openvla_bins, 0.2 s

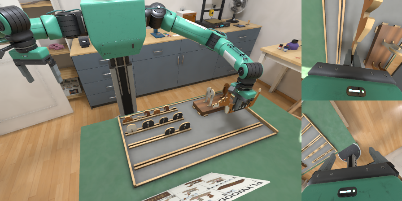R -416 -83 586, 3 77 64, -100 -2 8, 110. L 444 33 783, 4 78 63, -32 -58 75, 6. Base. Camera 687, -3 -77 -64

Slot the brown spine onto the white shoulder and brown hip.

128 128 128 128 128 128 255 115 88 141 128 128 128 0 128 128 128
